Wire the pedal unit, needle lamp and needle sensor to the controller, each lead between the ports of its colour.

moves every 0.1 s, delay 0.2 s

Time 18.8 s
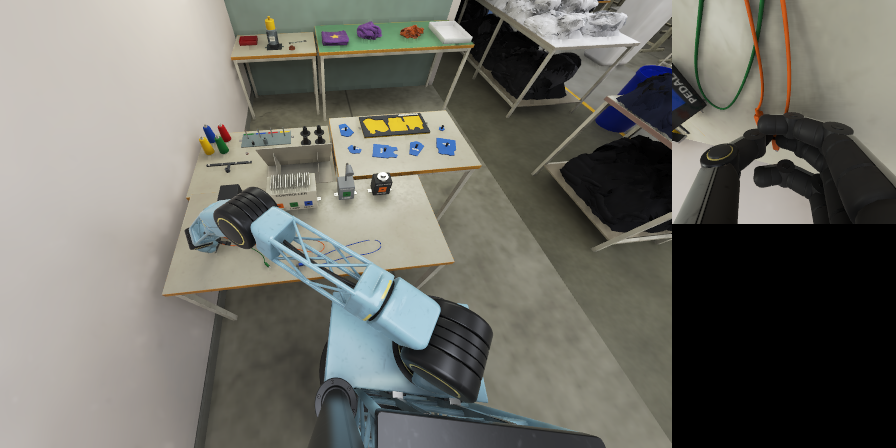C558 R347748383466586539479533408002t500474680i530482648m500499668r470478639e450611326

hold
hold
R504492514500508500500
R510485527500516500500
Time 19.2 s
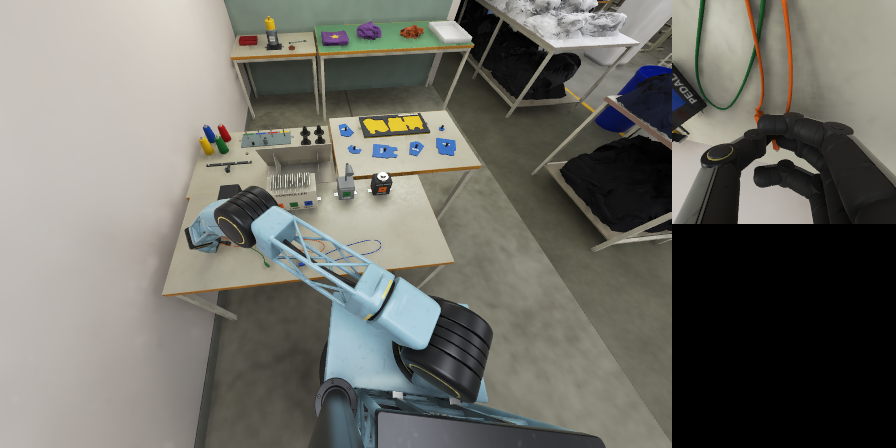C558 R347748383466586539479533408002t500474680i530482648m500500668r470478639e450611326

R519483531497521500500
R528486526494524501500
R532489519489524502500
R532492514485523504500
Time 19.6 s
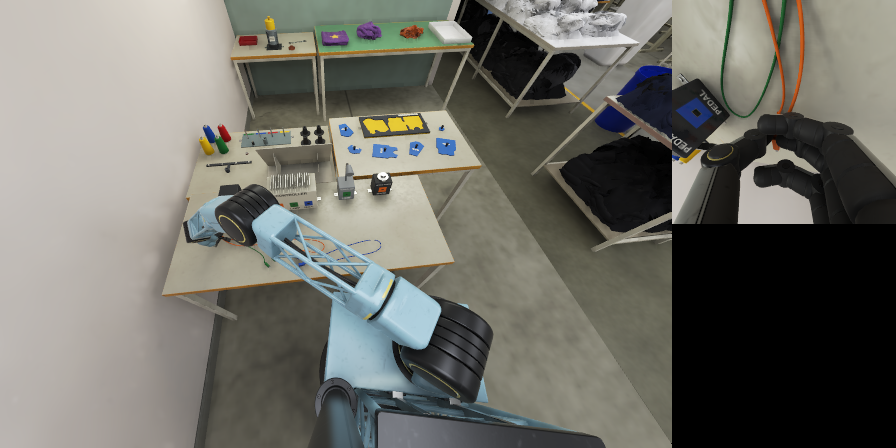C558 R353743393476587543458530415002t500474680i530482648m500500668r470478639e453608329

R531493513484521507500e530489537
R530495511483520509500e534488537
R530497508483520510500e537488536
R528496507483519512500e538488535
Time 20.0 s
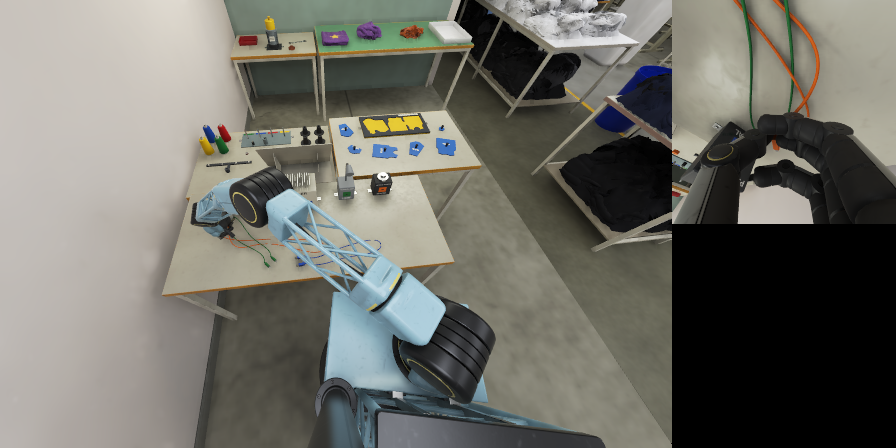C558 R366740398481593532430510429002t500474680i530482648m500500668r470478639e464603342

R528497506484518514500e542486534
R530498506485518516500e546488535
R530499506487518518500
R530500505488517519500
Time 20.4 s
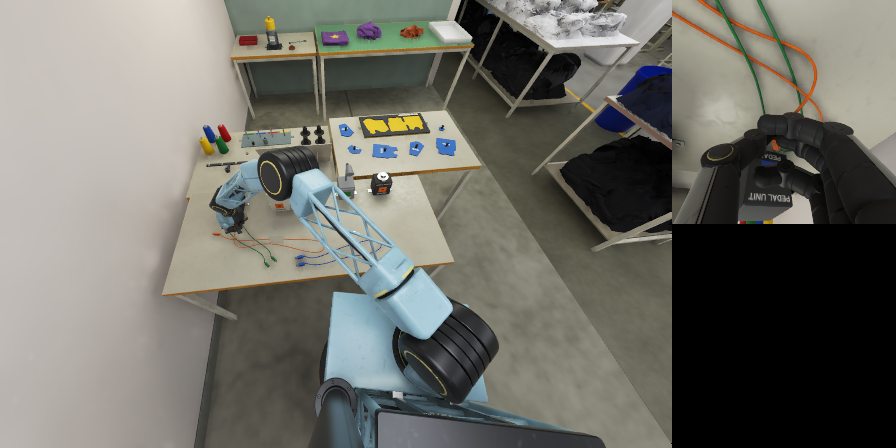C558 R378739401471594517414482452002t500474680i530482648m500500668r470478639e480597356

R529500504489516520500
R529500503490516522500
R531501503492515523500
R532501503493514523500
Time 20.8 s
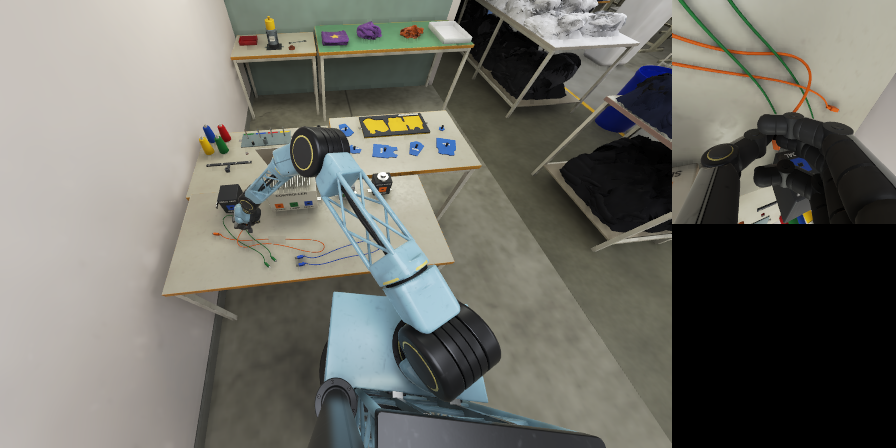C558 R388738403452587512413456477002t500474680i530482648m500500668r470478639e494594365

R532501503495514524500
R534503503497513526500
R537503503499511527500e570547524
R539503505500509527500e562548517
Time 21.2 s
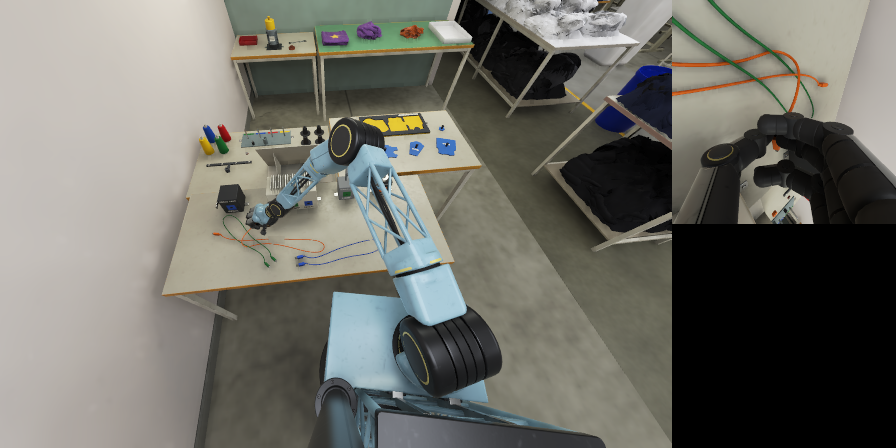C558 R403739405428566519433426502002t500474680i530482648m500500668r470478639e525603379

R538504505501504525500e554545511
R536506506501499522500e541541507
R535507508501497519500e528533504
R529508511501497513500
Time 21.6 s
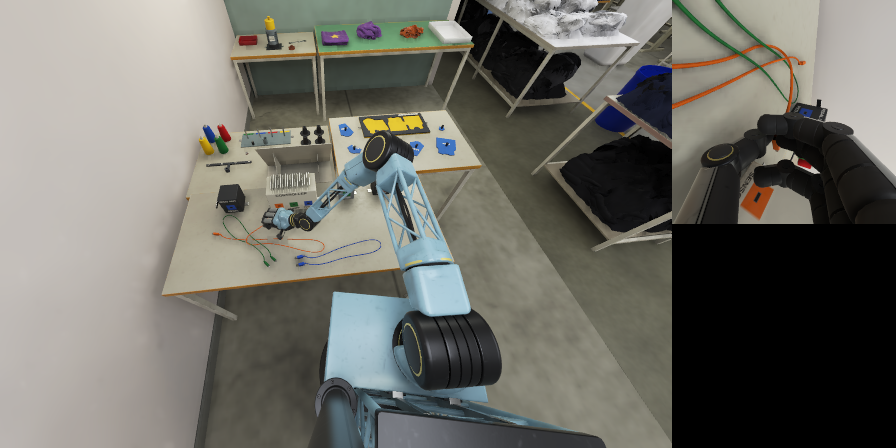C558 R416739407413541527459409508002t500474680i530482648m500500668r470478639e543617384

R523510514501498507500
R513505511501498504500
R505502503500499502500
hold
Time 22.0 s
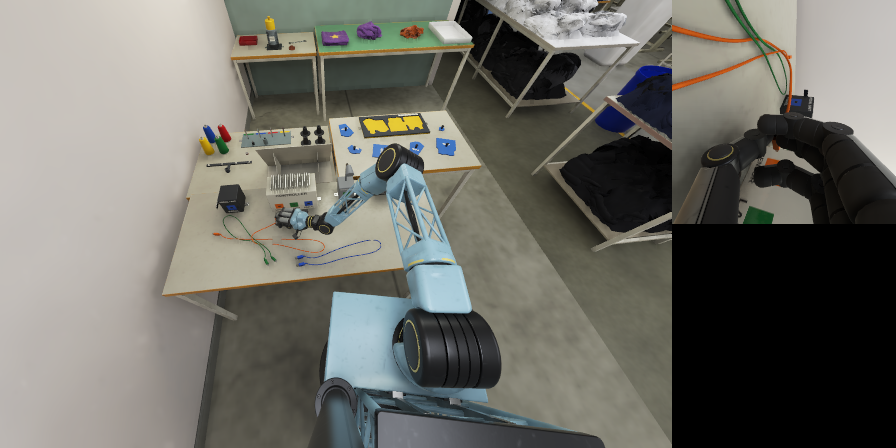C558 R428743412406524525477403506002t500474680i530482647m500500668r470478639e552627385

hold
R498503514501502500500
R497505528501504500500
R496505530500504500500
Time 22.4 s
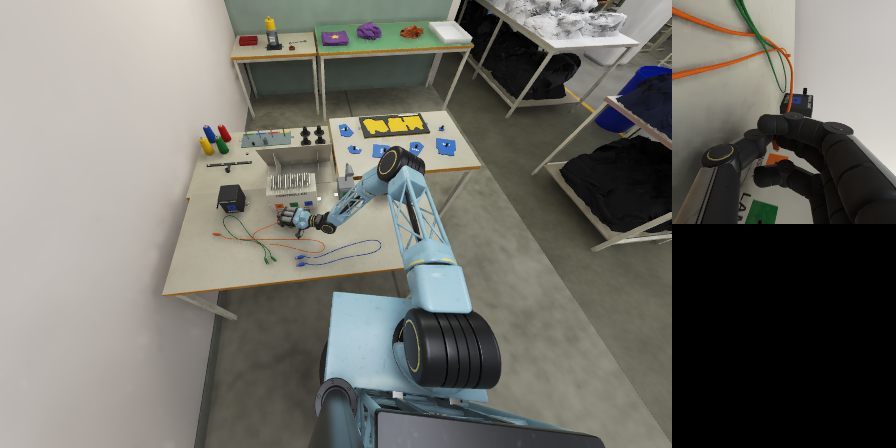C558 R430743413406523524478403506002t500474680i530482647m500500668r470478639e553629385

R498503524
R499501514
hold
R499499499
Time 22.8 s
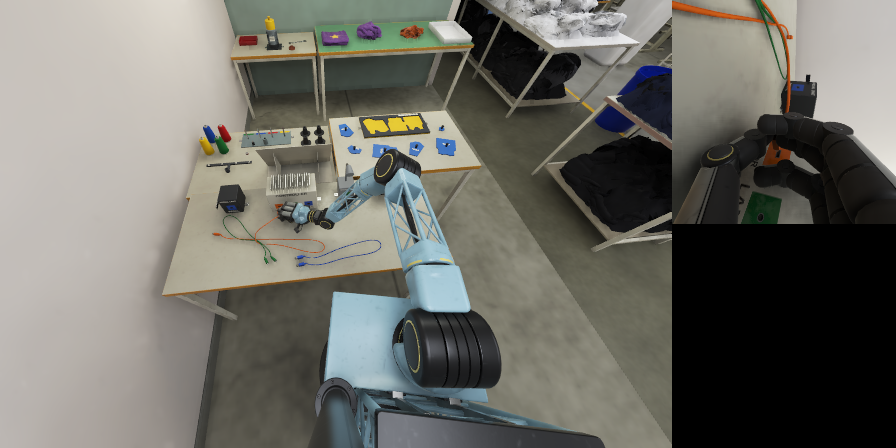C558 R428745424407522528479403506002t500474680i530482647m500500668r470478639e551632385

hold
hold
R501500501
hold
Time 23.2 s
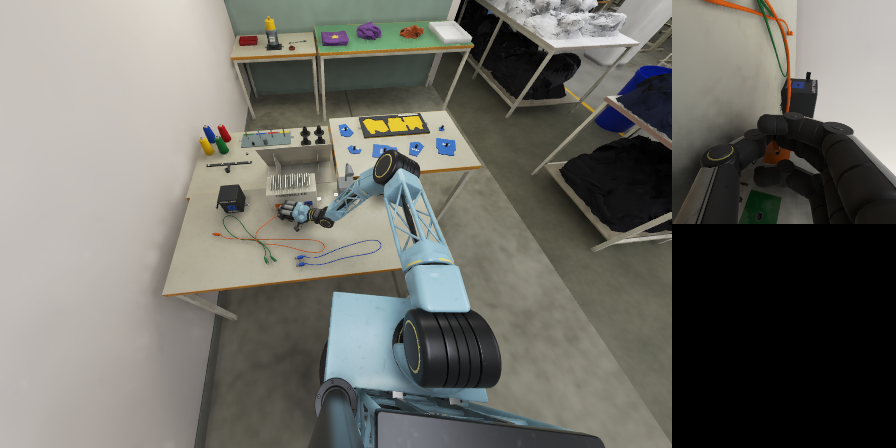C558 R428745425407522528478403506002t500474680i530482647m500500668r470478639e550632385

R502500502
hold
R501500502
R500499502
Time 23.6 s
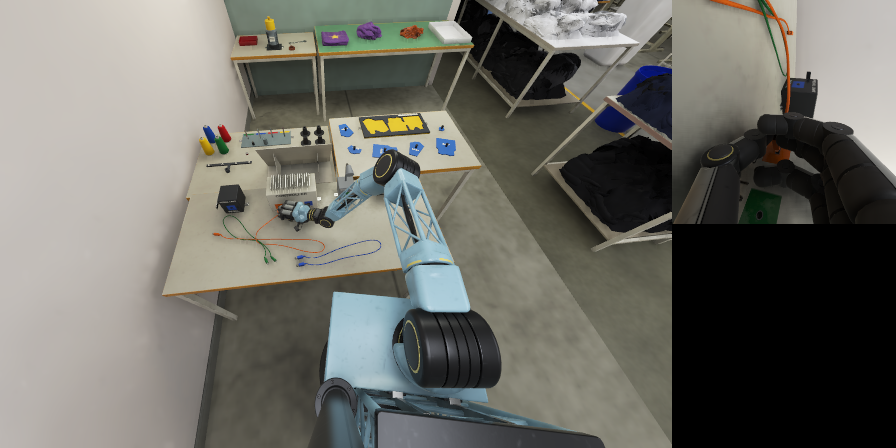C558 R428745426407522528478403506002t500474680i530482647m500500668r470478639e550632385

R499499502
R499500503
R500500505
R500500506
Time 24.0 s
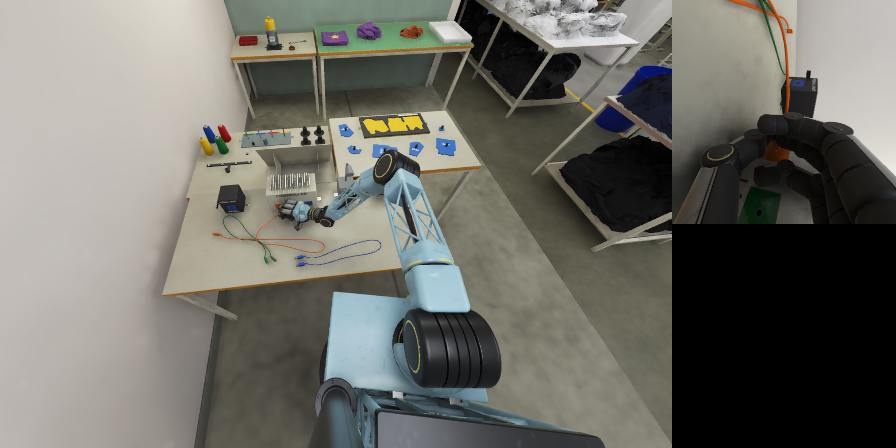C558 R428745427407522528478403506002t500474680i530482647m500500668r470478639e550632385

R500500507
R499500507
R499500508
R499499509
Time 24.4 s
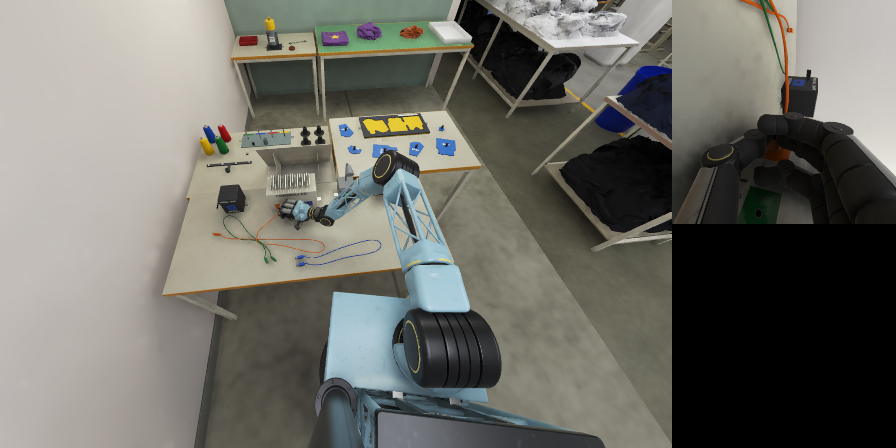C558 R428745428407523528478403507002t500474680i530482647m500500668r470478639e550632385

R500500507
R500500506m500490496
Rm500488495r500501501
Rm500487494
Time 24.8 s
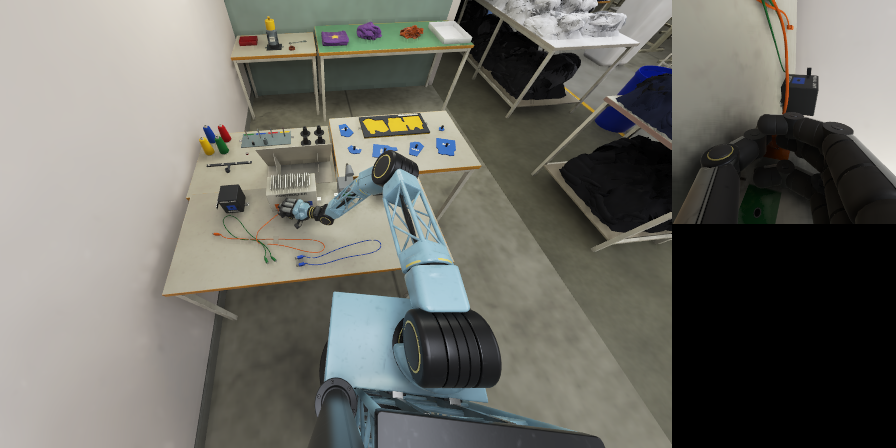C558 R428745430407523528478403506002t500474681i530482647m500500667r470478638e549633385

hold
Rm500487493r500502502
R500500508m500486492r500502503
R500499509
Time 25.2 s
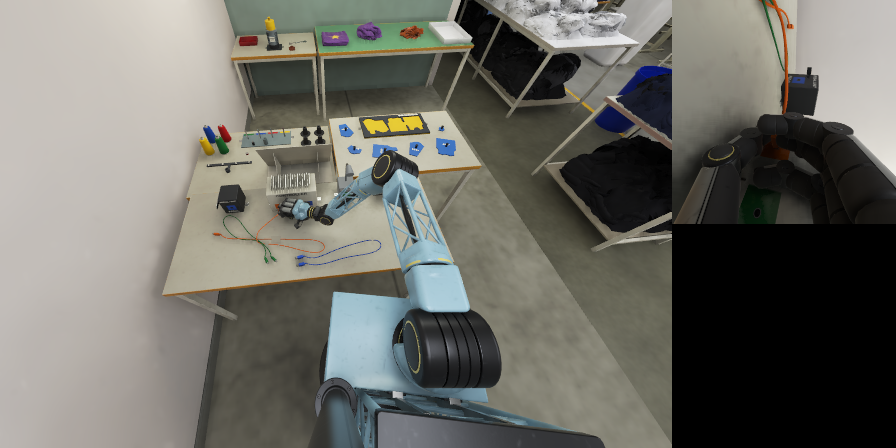C558 R428745430407522529478403506002t500474681i530482647m500500668r470478638e549633385

hold
R500500509r500501502
hold
Rr500502503
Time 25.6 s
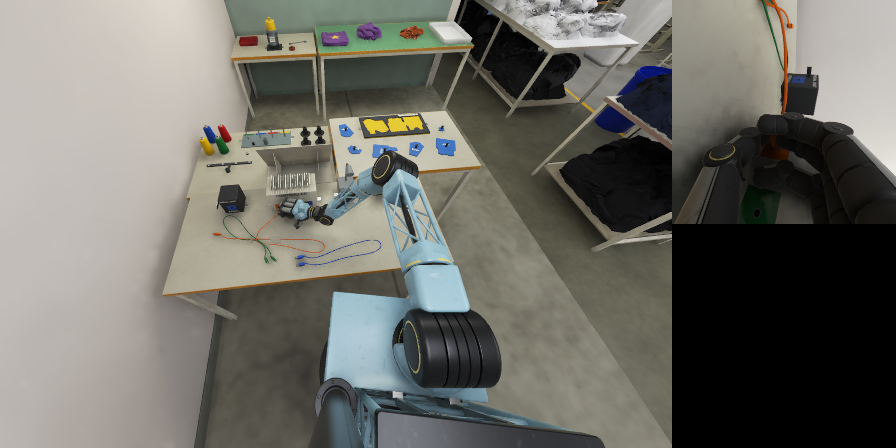C558 R428745430407522529478403506002t500474681i530482647m500499667r470477638e549633385

Rr500502504
R501500507r500503505
R501500505r500504506
R501500503
R501499502
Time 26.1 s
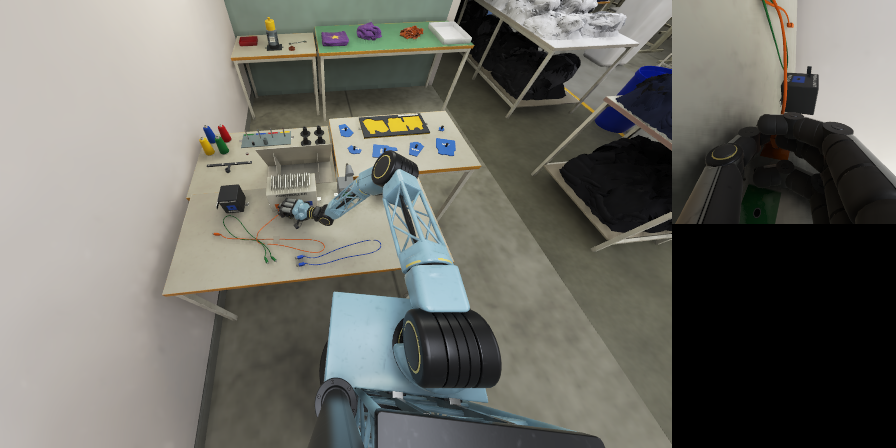C558 R428745430407522529479403506002t500474681i530482647m500499667r470477639e549633385

R501499502
R500499502
R500499502r500500497
Rm500487493r500499495
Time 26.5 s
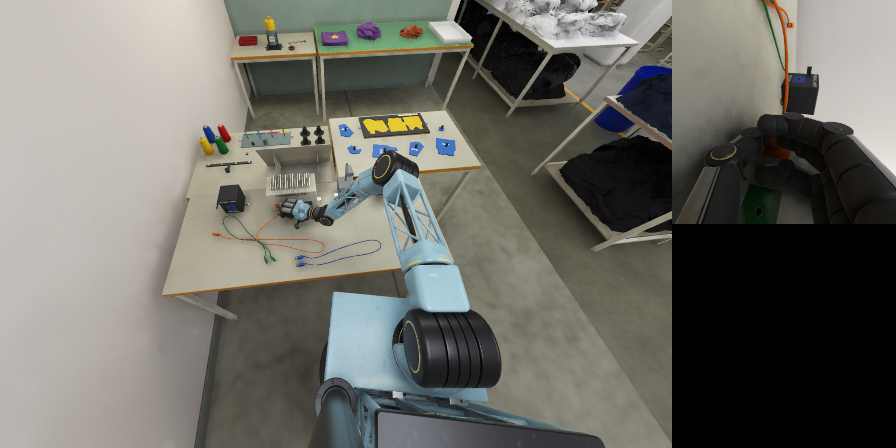C558 R428745429407522529479403507002t500475682i530482647m500500668r470478641e549633385

Rm500489494r500499494
R500499501m500490494r500498495
R500499500r500499498
Rm500490495r500500502
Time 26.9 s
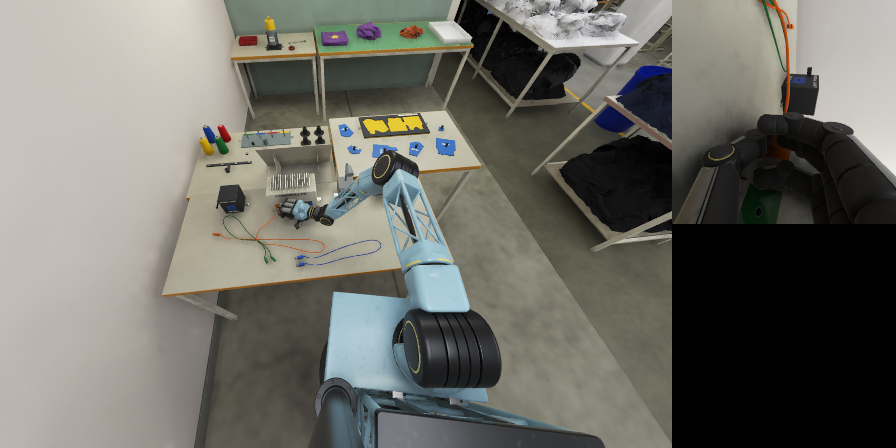C558 R428745429407523529478403507002t500475681i530482647m500501669r470478636e549633385

hold
hold
Rm500491497r500502506
Rt500518495m500492497r500503507
Rt500520495r500503508
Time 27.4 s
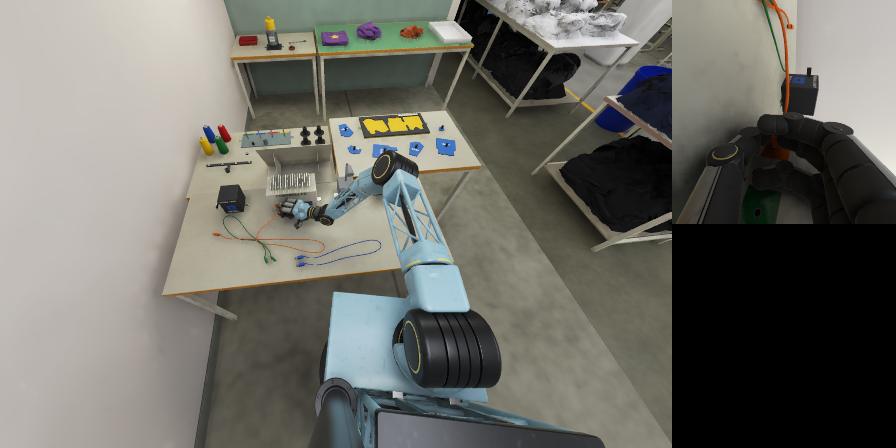C558 R428745429407522528479403506002t500475681i530482647m500501668r470477637e549633385

R501499500t500520495m500492496r500504506
Rm500492496r500503503
Rr500502499
R500498502
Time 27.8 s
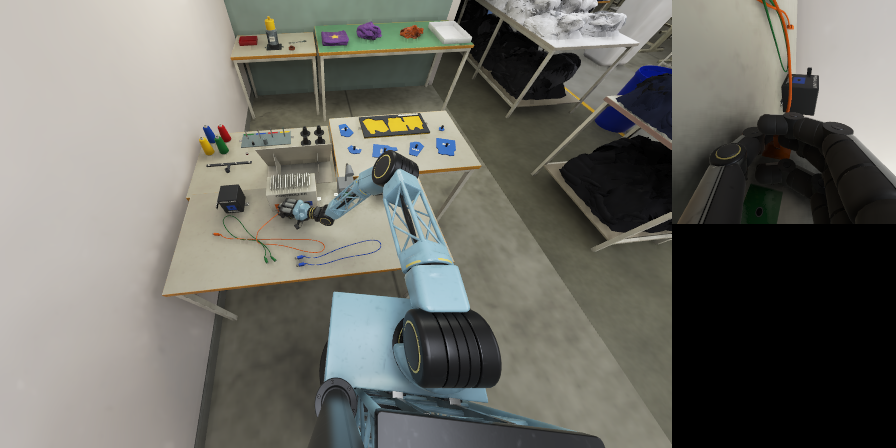C558 R428745429407523529478403507002t500478683i530482647m500504670r470480644e550633385

Rm500489495r500496492
Rm500490495r500494490
Rm500507505r500496493
Rm500508505r500499500
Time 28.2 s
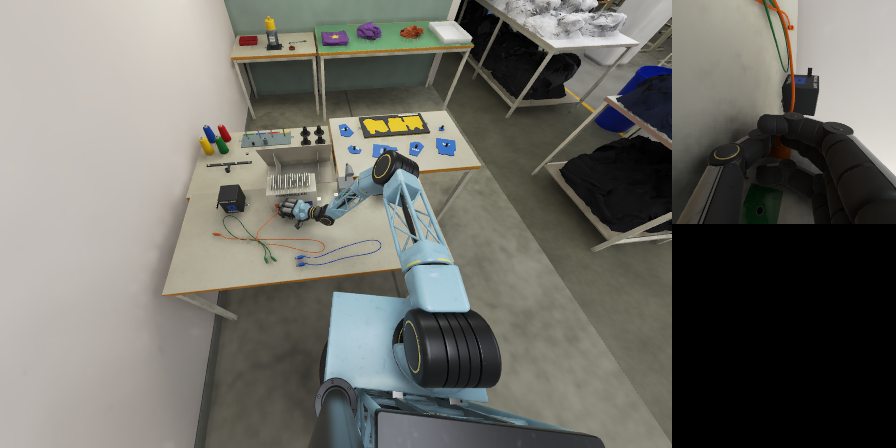C558 R428745429407523528478403507003t500479682i530482647m500505671r470479639e550632385

Rm500508505r500502504
Rt500514495m500503503
Rt500512496m500494500r500502503
Rt500514496m500486495
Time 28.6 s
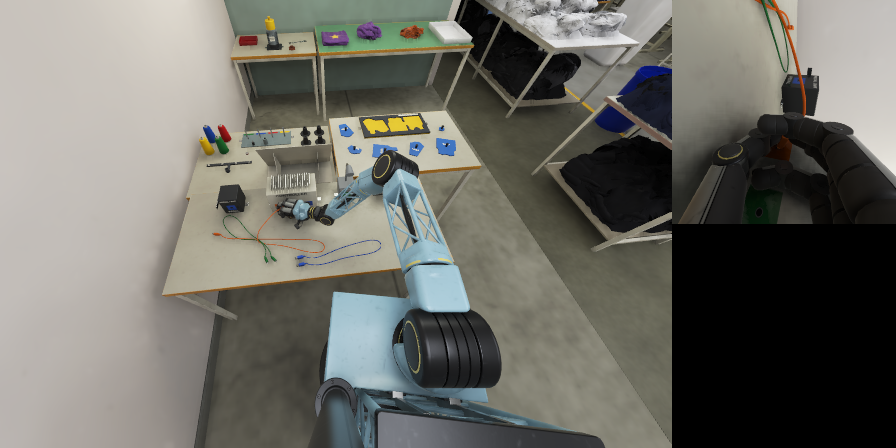C558 R428745429407523528478403507007t500486679i530482647m500517677r470477637e549632385

hold
R500499501
Rt500513495
hold
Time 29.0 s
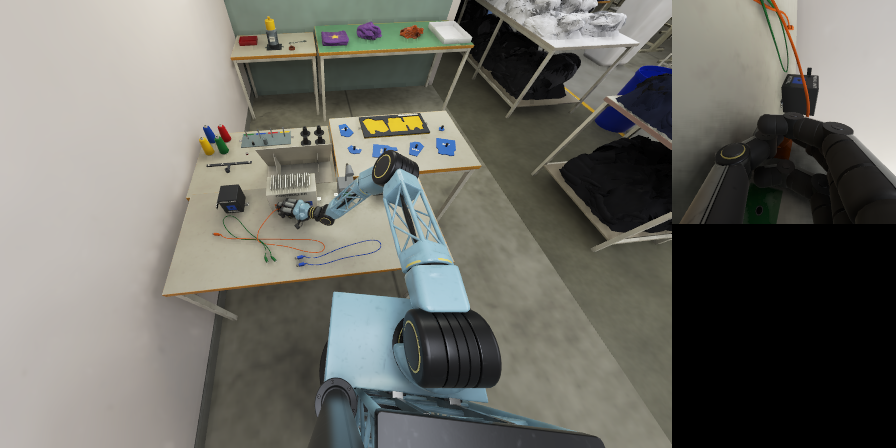C558 R428745429407523528478403507007t500489680i530482647m500519679r470478639e550632385

hold
R500498498
R501498495
R501498491
R501498487
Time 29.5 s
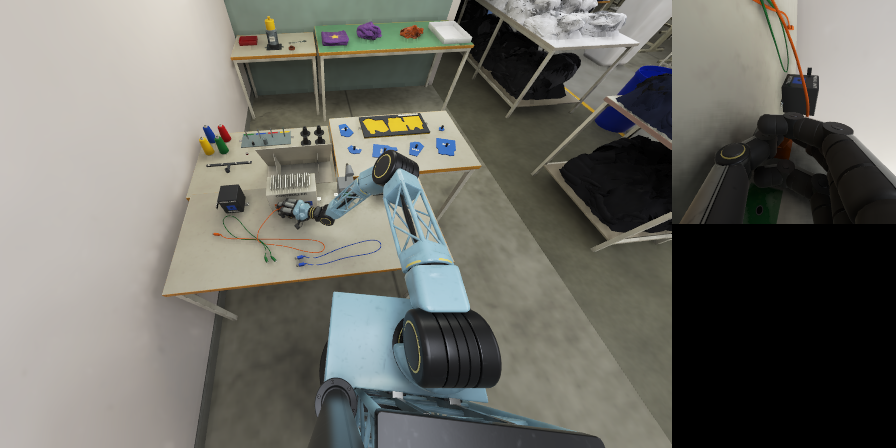C558 R428745429407523528478403507007t500489680i530482647m500519679r470478639e550632384

R501499485
R501500484
R502499483
R503499484e508499500
